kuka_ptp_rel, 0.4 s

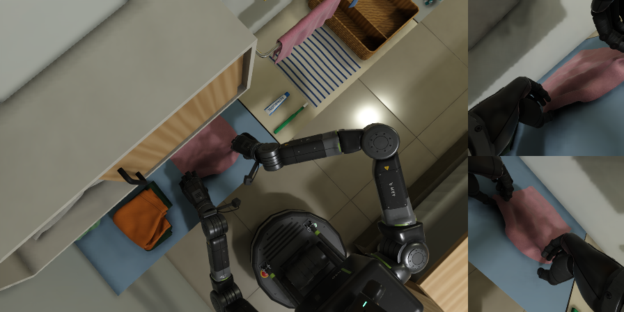R joints 114 29 -118 93 71 -49 63, 598 -100 40, -6 -1 -100, 98 21 -6, 24, tips 15 27 125, 21 67 125, 4 66 126, -13 67 122, -27 69 109. L joints 42 15 -30 100 6 -61 25, 643 96 24, 43 -8 -90, -88 18 -44, 18, tips 15 -31 124, 21 -64 125, 4 -63 125, -13 -62 122, -28 -64 109. Torso joints 186. Base. Camera 508 28 1179, 9 -8 -99, -67 -74 0

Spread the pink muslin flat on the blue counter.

R: GRIP(24.4)
L: PTP_REL {A1 -0.86, A2 0.15, A3 0.12, A4 0.16, A5 -0.81, A6 1.73, A7 0.32}
L: GRIP(6.0)
L: SET_thumb({thumb_x 0.1, thumb_y -3.6, thumb_z 0.0})
L: SET_index({index_x 0.0, index_y 4.9, index_z 0.1})
L: SET_middle({middle_x 0.0, middle_y 6.0, middle_z 0.1})
L: SET_ring({ring_x 0.0, ring_y 7.4, ring_z 0.1})
L: SET_little({little_x 0.0, little_y 7.5, little_z 0.0})
